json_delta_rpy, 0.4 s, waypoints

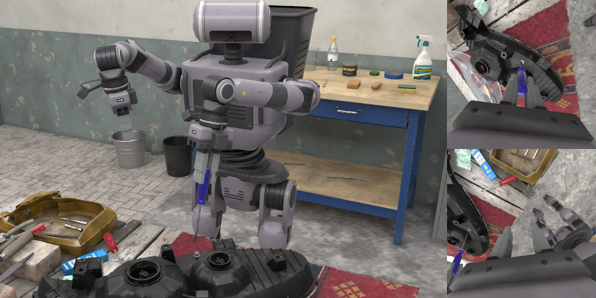R 549 -84 1195, -9 10 -99, -71 -70 0, 40. L 645 209 1159, 25 -6 -97, -84 48 -25, 19. Camera 1561 735 1655, -82 -43 -37, -45 89 -2

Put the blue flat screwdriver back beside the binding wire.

{"right": {"position": {"x": -0.3, "y": -0.2, "z": 0.1}}, "left": {"position": {"x": -27.8, "y": -28.5, "z": 25.8}, "rotation": {"roll": 8.2, "pitch": -7.9, "yaw": -38.7}, "grip": 0.00}}
